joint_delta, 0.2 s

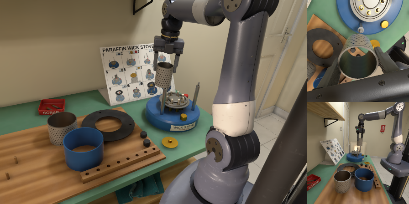R joints 26 19 80 1 81 24, 436 -182 301, 1 1 -100, -77 -63 -1, 67. Torso joints 497. Base. Camera -44 524 650, 51 -69 -51, -77 -64 10

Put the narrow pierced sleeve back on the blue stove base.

R555541447495512421494
